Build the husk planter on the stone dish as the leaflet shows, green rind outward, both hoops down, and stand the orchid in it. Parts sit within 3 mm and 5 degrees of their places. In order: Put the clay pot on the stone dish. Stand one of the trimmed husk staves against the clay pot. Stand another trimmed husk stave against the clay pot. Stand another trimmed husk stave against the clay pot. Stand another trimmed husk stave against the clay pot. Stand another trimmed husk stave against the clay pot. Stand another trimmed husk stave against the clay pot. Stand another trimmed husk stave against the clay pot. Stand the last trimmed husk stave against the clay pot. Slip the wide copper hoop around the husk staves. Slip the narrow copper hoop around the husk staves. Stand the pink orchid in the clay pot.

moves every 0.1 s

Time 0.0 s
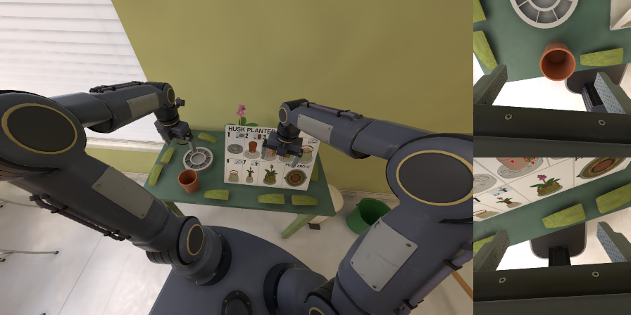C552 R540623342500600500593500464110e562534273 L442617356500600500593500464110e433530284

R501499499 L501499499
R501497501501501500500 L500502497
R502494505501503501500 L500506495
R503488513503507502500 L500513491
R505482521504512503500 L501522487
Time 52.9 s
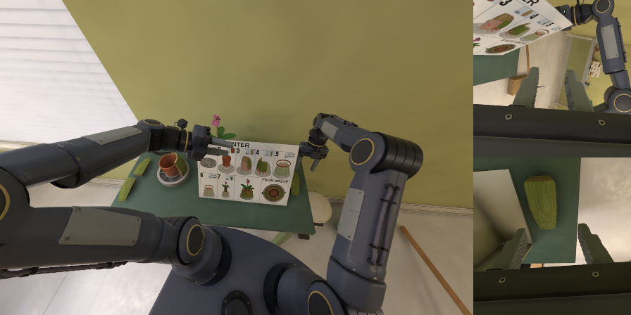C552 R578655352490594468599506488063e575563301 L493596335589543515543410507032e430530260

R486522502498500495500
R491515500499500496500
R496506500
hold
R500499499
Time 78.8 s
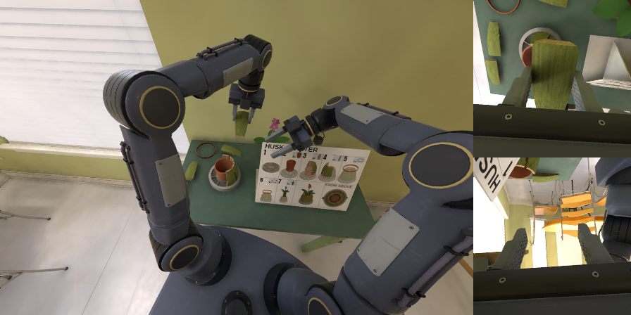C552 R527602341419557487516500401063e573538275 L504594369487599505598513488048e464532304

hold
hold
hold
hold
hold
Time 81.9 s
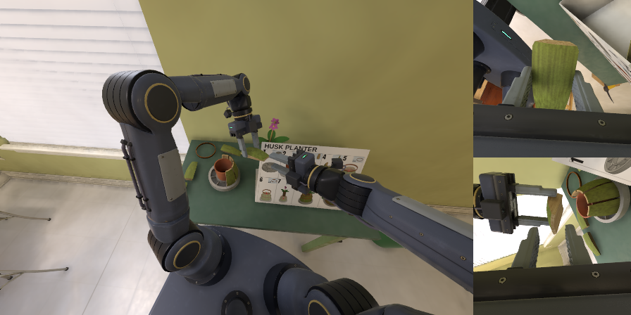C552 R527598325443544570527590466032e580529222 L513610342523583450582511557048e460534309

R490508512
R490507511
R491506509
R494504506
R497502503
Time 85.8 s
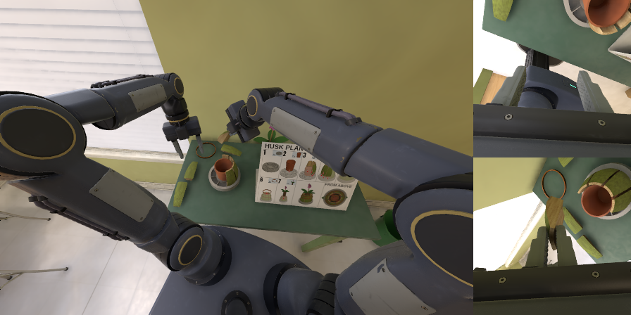C552 R491593356464581546548559434010e549528258 L457611340512596474596494526064e434529283

R460502533489502492500 L473548495509510502500
R462504531490502492500 L474550495509510502500
R468512526491502493500 L474551495509510502500
R477523519494502494500 L474550495509510502500
R487536511497501497500 L474550495509510503500
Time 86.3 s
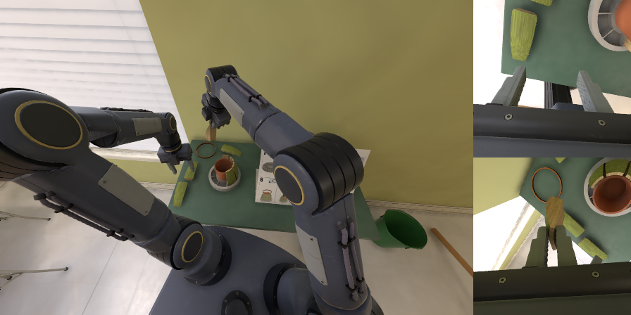C552 R475601370478592533552540424010e526543280 L443638338506599488600495507064e434529284

R494547504499500499500 L473551495509511503500
R499553500 L476546496508510503500
R501555499500500500500 L478541496507508503500
R502552498499500499500 L483530497506506503500
R502546496497500498500 L489519498504504502500
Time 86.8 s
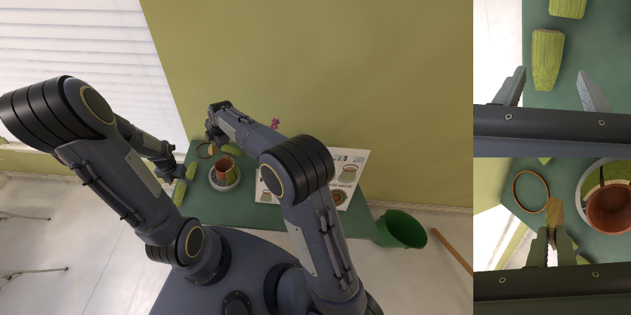C552 R474629370479593531552538424010e522549285 L432659336501600499600499492064e436532297

R502538495496500497500 L495509498502502501500
R503529496495500497500
R503520496496500497500
R503512496497500498500
R502505497
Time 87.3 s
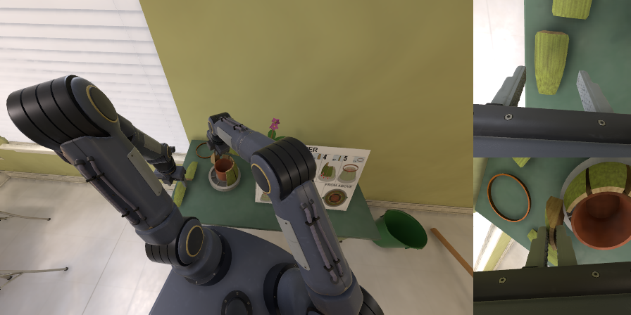C552 R475641369483595525554530421010e519555289 L431661336500600500600500491064e436533299

hold
R500499499
R500498499500500500500
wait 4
L501500499
hold
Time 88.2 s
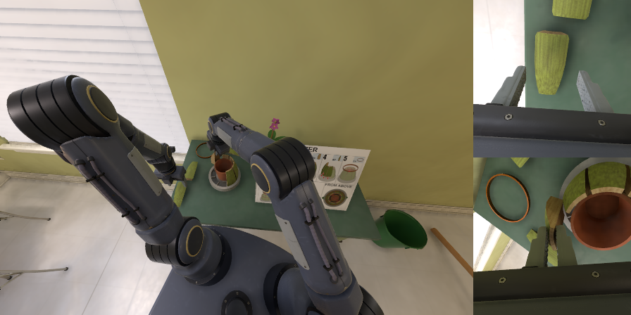C552 R475641369483596524554530421010e519556290 L431661336500600500600500491064e436533299

hold
L501499499
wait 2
R501500498499500499500
R502501497497501498500
R503501496496501497500
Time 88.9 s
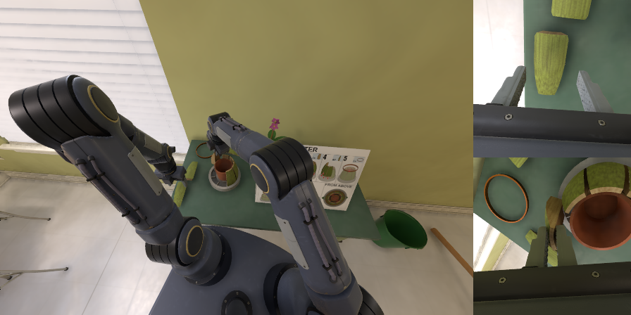C552 R476641368485596523554527420010e519557290 L431661336500600500600500491064e436533299

R503501495495501496500
R503502494494501496500
R503503495495501497500
R503504496497501498500
R502505497
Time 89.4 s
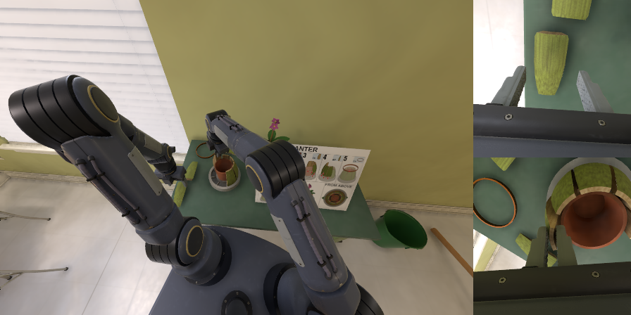C552 R477643367491598515554517417010e517560292 L431661336500600500600500491064e436533299

R501505497
R501505498500500500500
R501505499
R500505499
R500505499
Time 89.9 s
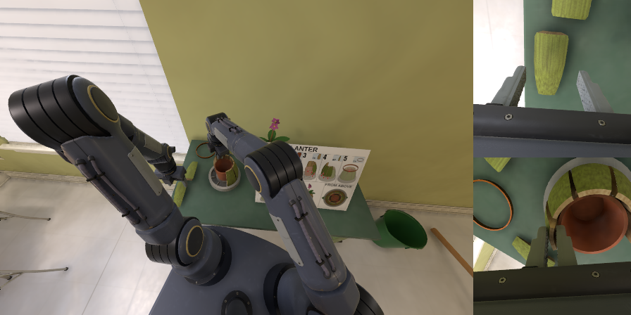C552 R477646366491599514554517417010e517561293 L431661336500600500600500491064e436533299

R500505499
R501505499
R501504499
R501503499
R500501499
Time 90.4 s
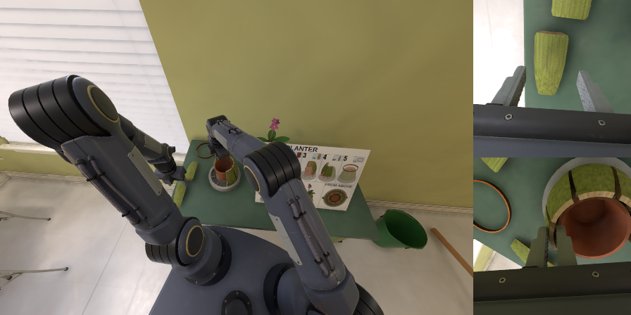C552 R477649367491599514554517417010e516562293 L431661336500600500600500491064e436533299

hold
hold
R501499499
hold
hold
hold
R500499499500500500513
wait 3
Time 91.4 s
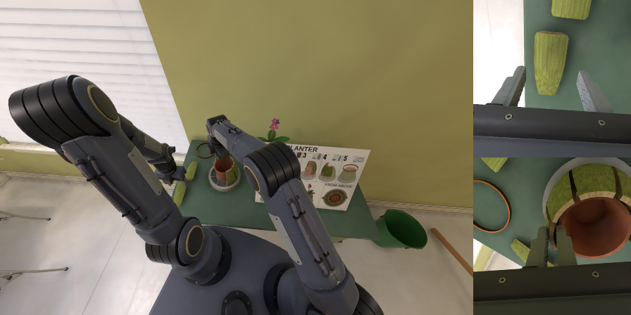C552 R477649367491599514554517417010e516562293 L431661336500600500600500491064e436533299

hold
hold
hold
hold
hold
R501497498 L500502499
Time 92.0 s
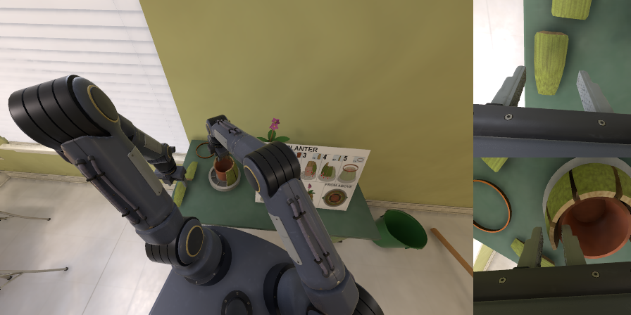C552 R477649367491599514554517417023e516562293 L431661336500600500600500491064e436533299

R501494498 L500506499
R500487499 L499512498
R500482499 L499517498
R500479499 L499522498
R501480498 L499524498
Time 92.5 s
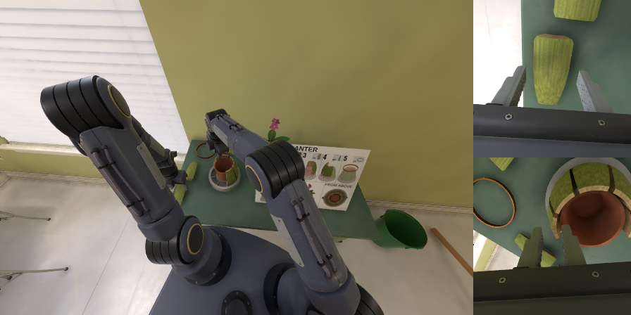C552 R477641367491599514554517417023e517560292 L430670336500600500600500491064e436537308

R501485499 L499521499
R500490499 L500517499
R500495499 L501511499
L501506498500501500478
R501499498
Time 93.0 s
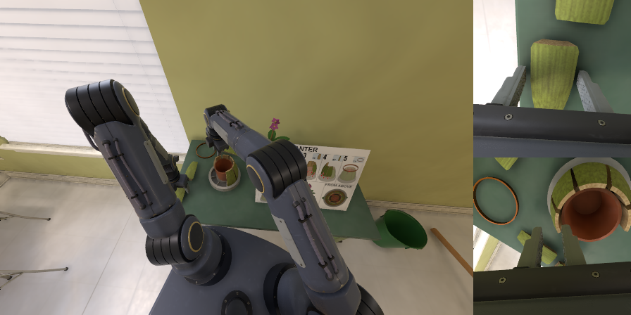C552 R477638367491599514554517417023e517559291 L430677336500600500600500490063e435542316

L500500499
hold
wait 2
R501498498 L501498499
R502495497501497501500 L501494499501500500490
R503490494501494503509 L501488499
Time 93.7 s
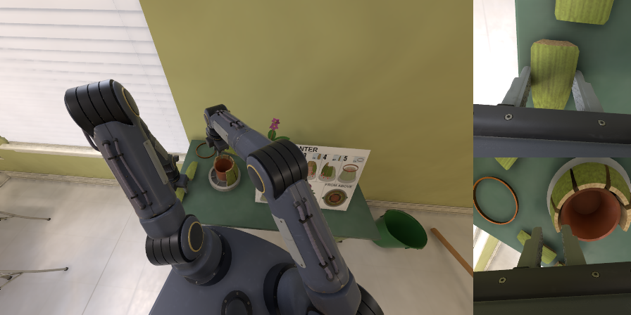C552 R477637366490599514555517418023e518558291 L430676336500600500600500490048e435542315

R505481490502490506500 L502478499500499500500
R508473486504486508500 L504470500499497498500
R511464482506481511500 L509466502497493495500
R511459479508478513500 L514467505496488491500
R512456479510478513500 L521472508493483487500
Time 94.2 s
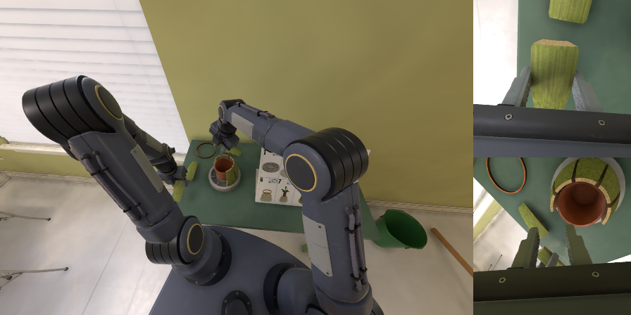C552 R481623359470594517571534438032e535543284 L433662337507600497600493500048e435534302

R512458479510479512500 L525477510490480484500
R510462481510481511500 L528478512488477482500
R509469484509484509500 L529478512487477482500
R506479488506490506500 L528478511485478483500
R504487492504494504500 L528478511483479484500
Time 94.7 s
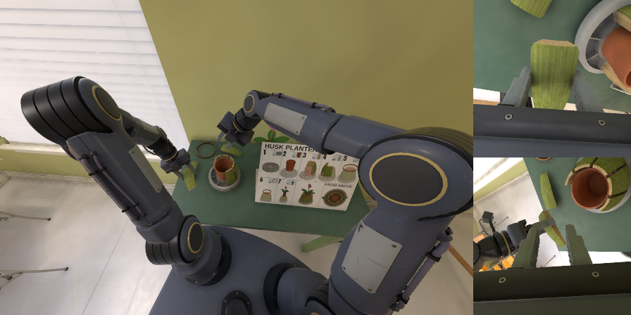C552 R485605351449584520578554468032e554535275 L447651343539591485586470542048e434536304

R502494496 L528478511482480484500
R501497498 L528478511481480485500
L528477511479481486500
L528476511478483486500
L528476511476484486500
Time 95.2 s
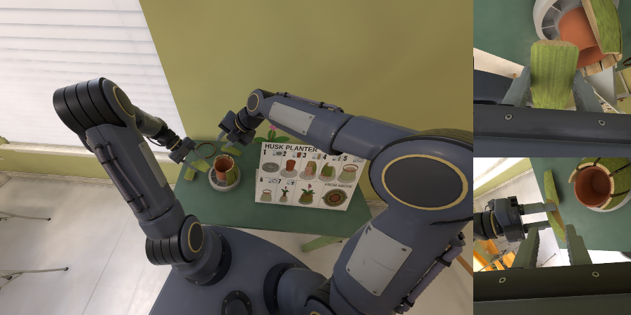C552 R486604350448583520577556471032e556534274 L461639349567570474557474578048e435540313

L526476511476485487500
L523478510478488488500
L520481508481490490500
L515487506486493493500
L509492503491496496500
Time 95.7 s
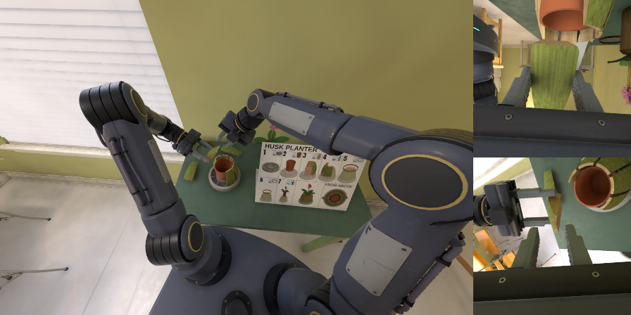C552 R486604350448583520577556471032e556534273 L472629355584545468537497593048e436546321

L504496500
hold
hold
hold
R500501499
R499504500500499500500
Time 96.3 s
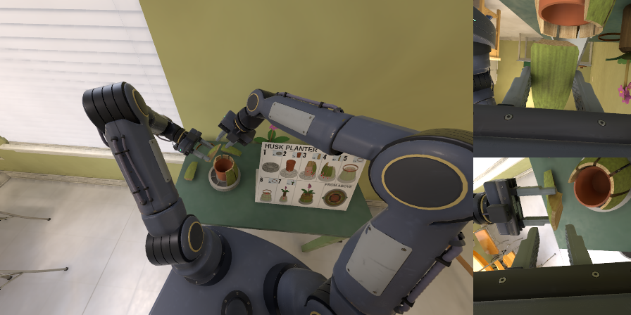C552 R485604350448583520577556471032e555534274 L473629355585542468535500594048e436546322

R497507501499499501500
R495510501
R493513502
R491515502
R492513502
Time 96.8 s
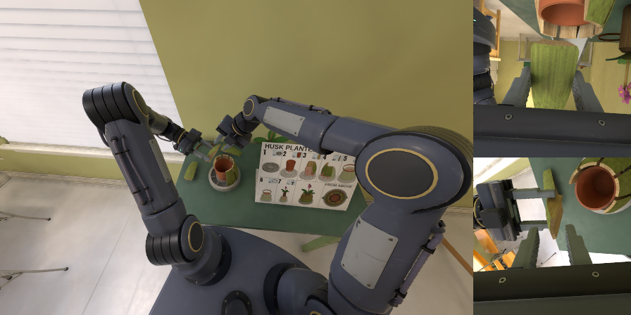C552 R482610352447583519577556471032e553537278 L473629355585543468535500593048e436546321

R494510501
R497506500
R498504499500500500468
hold
R500500499
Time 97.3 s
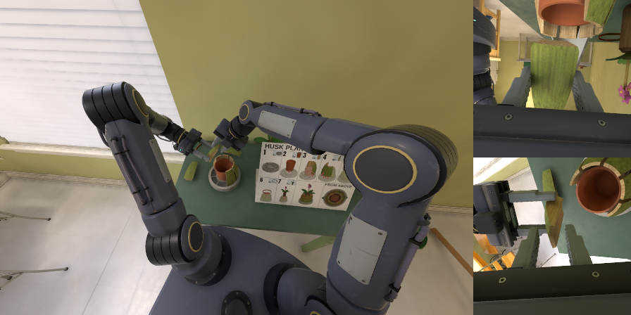C552 R480614352447583519577556471032e552538280 L473629355585543468535500593048e436546321

hold
hold
hold
L501499499500500500515
hold
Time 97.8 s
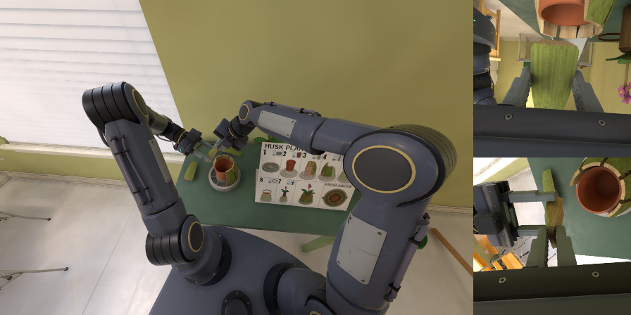C552 R480614353447583519577556471009e552538280 L473629355585543468535500594048e436546321

hold
hold
L500499499
R502497498 L497497500
R504494497 L492495502
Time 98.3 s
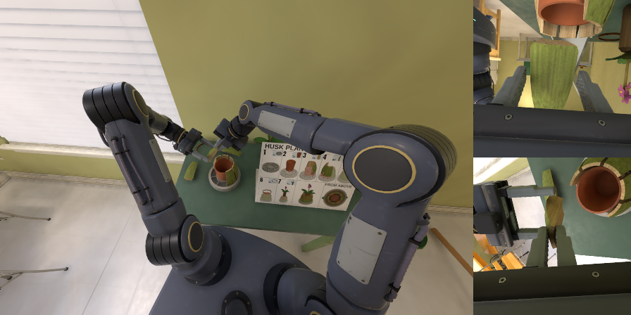C552 R480614352447583519577556471009e552538280 L473628355585542468536500593063e436546321

R506489497 L484491504501500501500
R506486497 L478487505502501502500
R500486500500499497500 L474483502504501506500
R490488503499498494500 L474481498507502510500
R474492509498496491500 L475479492512503516500
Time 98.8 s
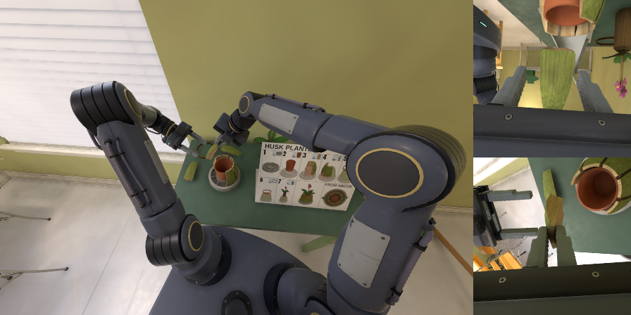C552 R480608353450585517580553471009e550537278 L461622357581551469537497593063e434543317

R462498514498495489500 L479478487515505521500
R459506515497495487500 L480477484516506524500
R465515512498495486500 L481477483515507524500
R477528508498495486500 L481476483515508525500
R488539504497495487500 L481475483515508525500
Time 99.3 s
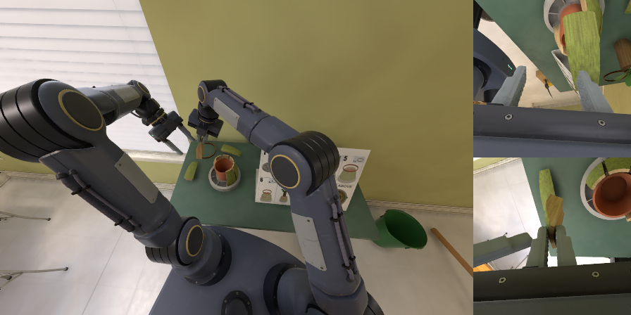C552 R463614360470595508592531477009e526553290 L450610350550585481550490586063e435530289

R500544501497495489500 L481475483514509526500
R506544498498496491500 L481475483512509526500
R513541496498498493500 L483476485511508523500
R514533496 L484479487509507520500
R515524497500499499500 L489485490505505514500
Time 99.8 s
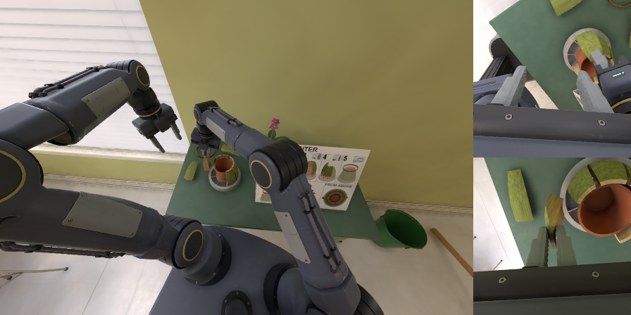C552 R466635360484599503597517482009e520561295 L441598343508600498565496576063e429530267

R514518497 L495490494503503509500
R511512497 L498496496
R507507498 L499499498500501502500
R503503498 L500500498
L501499499
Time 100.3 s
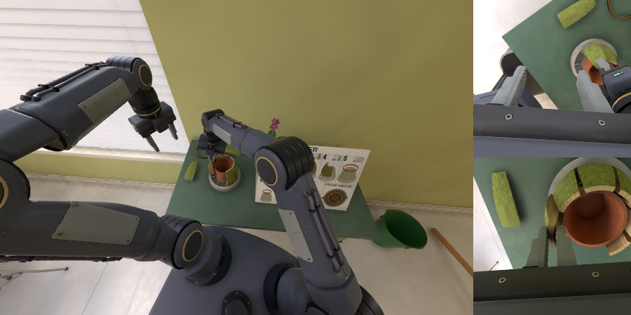C552 R470642359484599503597516482009e522560295 L439596342500600500567500574063e427531264

R501499498
hold
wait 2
R501500499
R502501499500501500500
R503503498
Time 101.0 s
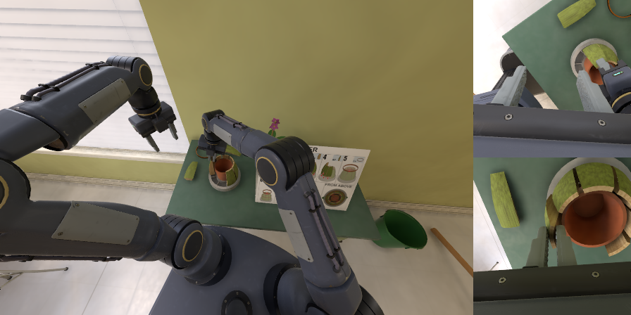C552 R471642359484599503597516481009e523560296 L439596342500600500567500574063e428530264

R503504498
R503504499500500501500
R502504499
R501505498
R501505498
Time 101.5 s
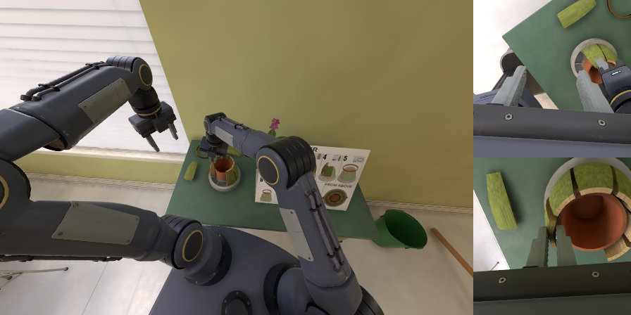C552 R471645358483599502597517481009e523561296 L439596342500600500567500574063e427530264

R501505499
R501505499
R500505499
R500505499
R500504499
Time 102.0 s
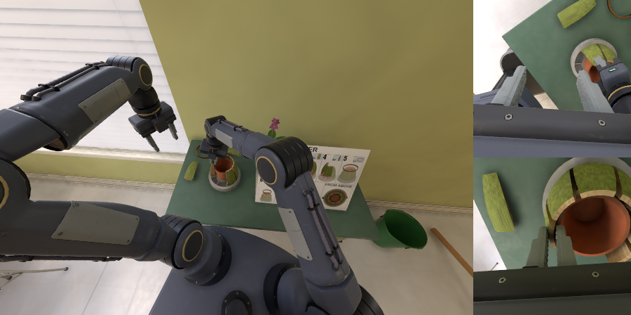C552 R471648359484599502597517481009e523562297 L439596342500600500567500574063e428530264

R500503499500500500500
hold
hold
R500499499
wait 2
L501499498
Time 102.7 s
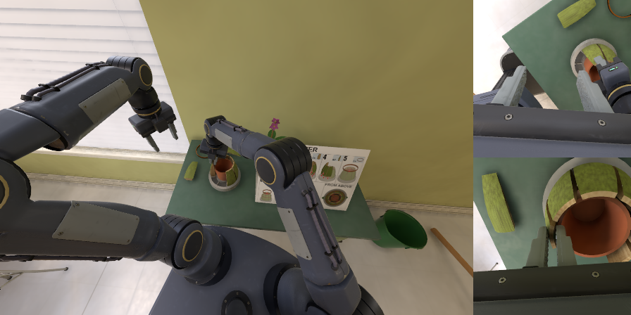C552 R471648359484599502597516481009e523562297 L439596342500600500567500574063e428531264

R501499499500500500513
hold
hold
hold
hold
hold
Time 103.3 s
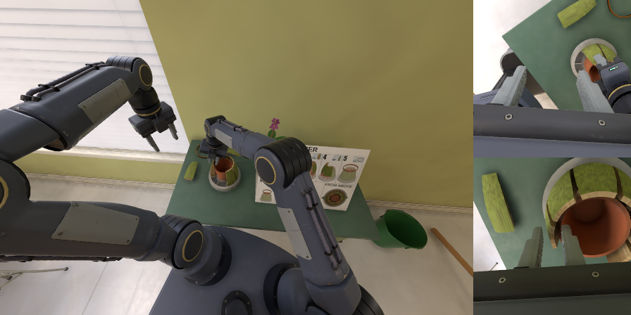C552 R471648359484599502597516481022e523562297 L439596342500600500567500574063e428531264

L500499499
R500498498 L497500500500501500500
R500496498 L493502501499504500500
R501489498 L491509505497508500500
R501481499 L490517509496511500500
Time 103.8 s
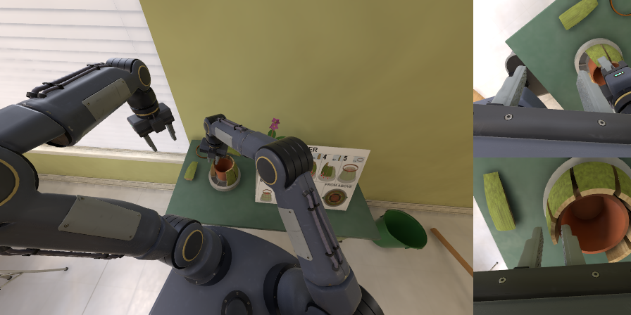C552 R471645359484599502597516481022e523562297 L436599344500600497573502569063e428530267

R502474498499497502500 L493528512495515500500
R503472496497492505509 L497537514494518500500
R505470495494487508500 L501545516493519499500
R507472493493482511500 L504548517493518499500
R508472491492479514500 L505550516493519498500
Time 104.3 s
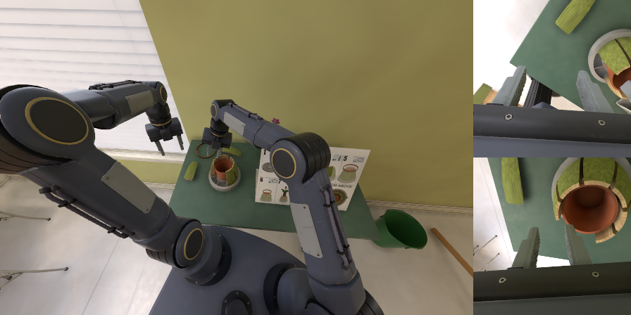C552 R473632357472596490596528500031e530559298 L435620352498599485590508542063e434530286

R510472490492477516500 L505549516493519498500
R510472491493477518500 L505549516494519497500
R509473491494478519500 L505548516494518497500
R509472490495478521500 L505549516493519496500
R510472491496479522500 L505548516493518496500
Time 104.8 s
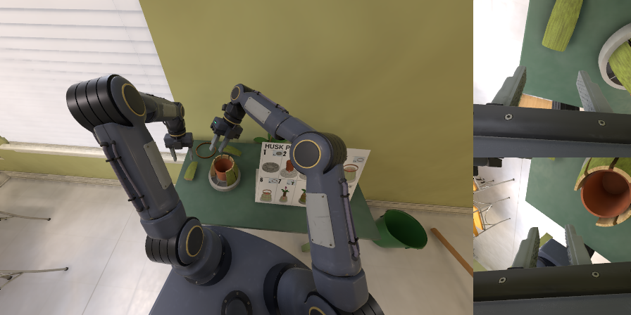C552 R478617352451580465575559531031e543563304 L437646361497596473600505508063e440539313

R509474492497483520500 L505543514494516496500
R508477492497486518500 L505537512495514496500
R506484494498490513500 L504526508497510497500
R504490496499494509500 L502516505498506498500
R502495496500497504500 L501506502
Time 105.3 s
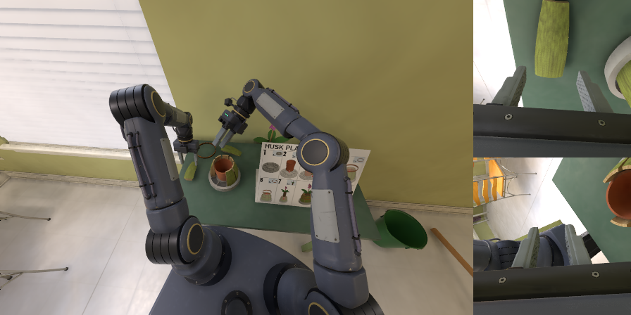C552 R481609350441565452551576541031e550568307 L439662366497594466599500489063e442551329

R501498497
hold
hold
L500502498
L499505496
L499511494
